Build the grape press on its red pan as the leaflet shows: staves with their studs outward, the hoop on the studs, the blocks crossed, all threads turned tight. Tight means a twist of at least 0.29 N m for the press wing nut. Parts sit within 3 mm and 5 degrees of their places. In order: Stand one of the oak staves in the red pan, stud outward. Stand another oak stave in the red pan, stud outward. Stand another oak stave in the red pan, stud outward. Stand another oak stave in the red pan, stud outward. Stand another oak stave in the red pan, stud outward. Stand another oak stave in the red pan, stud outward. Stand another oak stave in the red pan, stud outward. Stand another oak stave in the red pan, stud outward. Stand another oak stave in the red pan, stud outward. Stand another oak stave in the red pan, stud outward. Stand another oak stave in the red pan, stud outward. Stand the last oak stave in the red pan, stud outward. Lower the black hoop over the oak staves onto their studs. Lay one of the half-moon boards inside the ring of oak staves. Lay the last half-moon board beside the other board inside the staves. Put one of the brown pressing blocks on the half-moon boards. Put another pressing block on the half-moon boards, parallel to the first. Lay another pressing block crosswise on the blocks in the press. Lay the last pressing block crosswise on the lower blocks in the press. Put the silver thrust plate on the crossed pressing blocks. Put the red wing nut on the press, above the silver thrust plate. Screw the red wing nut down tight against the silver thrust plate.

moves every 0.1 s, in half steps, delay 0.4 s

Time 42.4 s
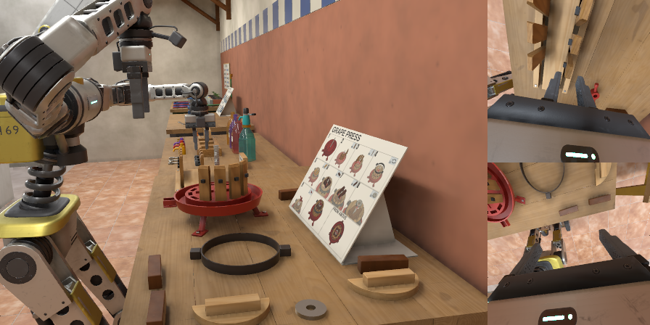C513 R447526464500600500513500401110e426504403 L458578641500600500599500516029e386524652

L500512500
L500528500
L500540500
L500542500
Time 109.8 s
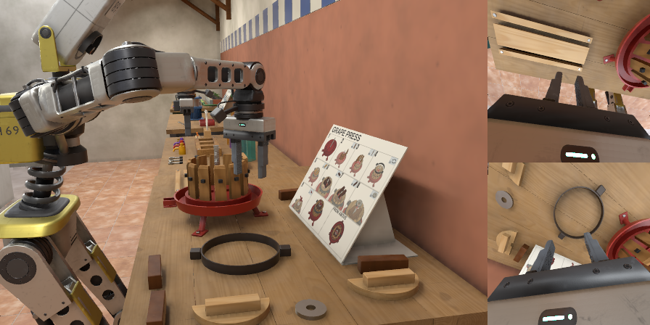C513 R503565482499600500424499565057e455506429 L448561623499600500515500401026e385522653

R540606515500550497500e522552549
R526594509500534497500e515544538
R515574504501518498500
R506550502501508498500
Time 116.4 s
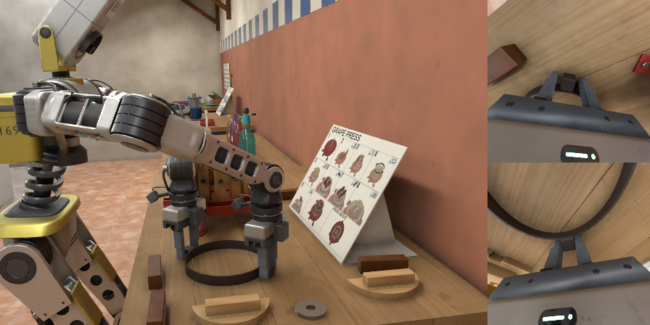C513 R510615462501600500552500586024e456526427 L462615491501600500551500586031e449540559

R499468502 L502468501
R499440502502502501500 L502440504
R496418505 L502418507500502500500
R498404509500504500500 L503406515500504500500
R496402515500506500500 L504402524500506500500
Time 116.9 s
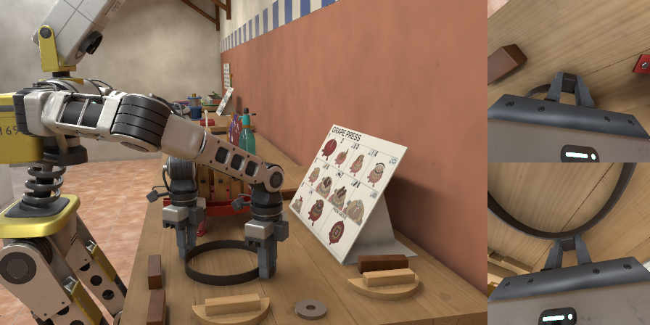C513 R510615462500600500552500586024e456525427 L462615491500600500551500586024e449539559

R493402520502510501500 L506402534500510500500
R492406525502512501500e495452503 L507406542500512500500
R489412532500514500500e498454509 L508412553500514500500
R486418538500518500500 L508418562500518500500
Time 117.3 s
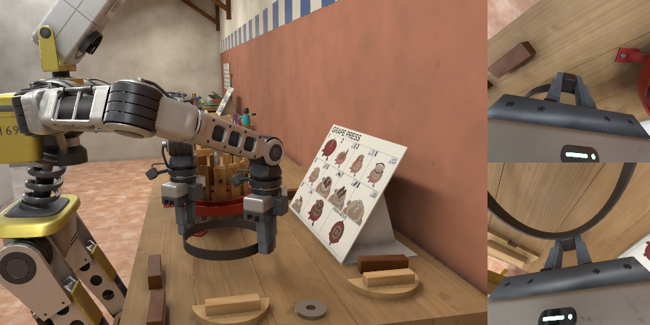C513 R509601463500600500553500585024e454518424 L462601492500600500552500585024e451530563

R483426543502520501500 L509426570500520500500
R482434547502522501500 L510432576500520500500
R479442553502522501500 L512440583500522500500
R477448559500524500500 L512448588499524502500
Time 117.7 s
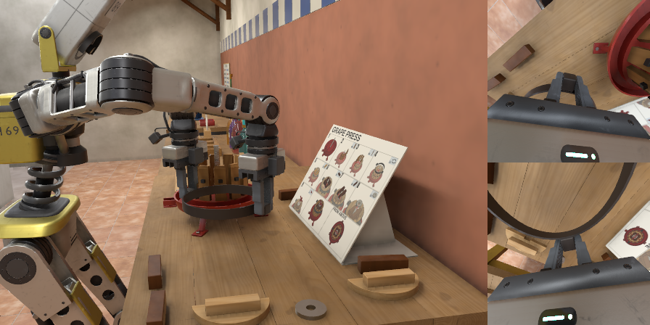C513 R508580467500600500559500581024e452509424 L463580500501600500559500581024e453519573

R474456562500526500500 L513456591499524502500
R473460564500526500500 L513460594500524500500
R471468567501526498500 L513466594500526500500
R469472568501526498500 L513472594500526500500
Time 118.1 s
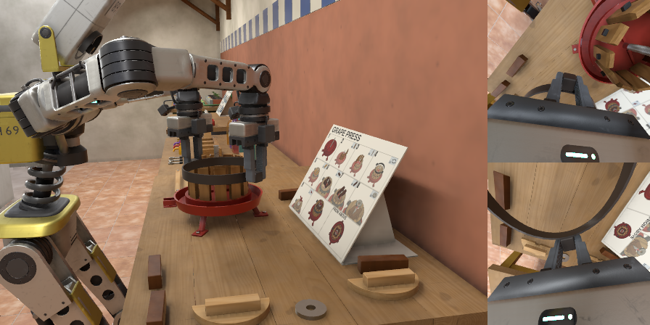C513 R504563478500600500572500569024e453502427 L465564518501600500572499569024e452512589

R470476571500524500500 L513476594500524500500
R468482572502524501500e508472546 L511480593500524500500
R467486574503526500500e507474548 L511486593500526500500
R466490576501526498500 L514490592500526500500
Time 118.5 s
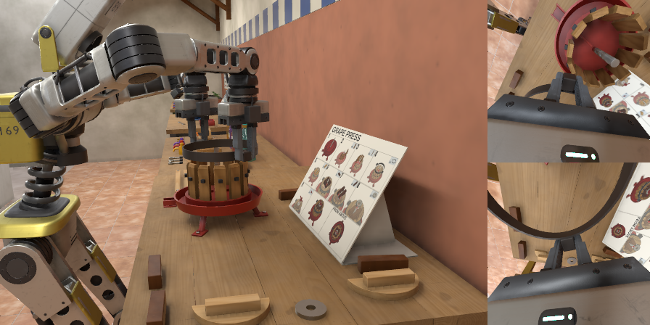C513 R498555491500600499584500554024e455497434 L468555538501600500584500554024e446510607

R466502578500526500500 L513502594500524500500
R466516578500524500500 L513516591499524502500
R468540570500522500500 L510540579500522500500
R474558556501518498500 L508556562500516500500
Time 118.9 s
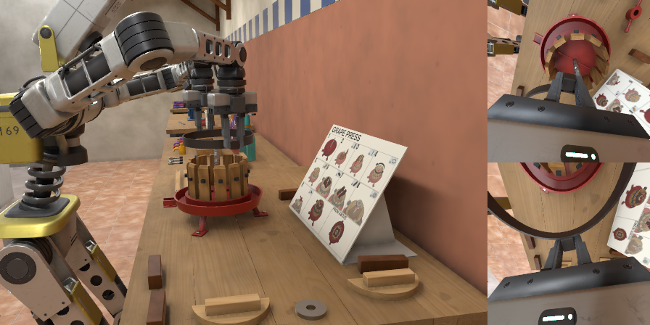C513 R491551507500600500593500537024e457491444 L470551558501600500593499537024e438511622

R485560534 L505560538500510500500
R493548515500504500500 L503550515
R496532505 L502534504
R499516502 L502518501500500500500
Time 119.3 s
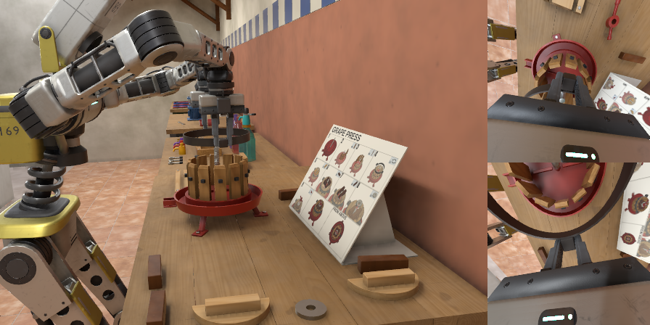C513 R484555523500600499598500519024e460490456 L473555578501600499598499519024e429516633

R500506500
hold
L498500499
hold
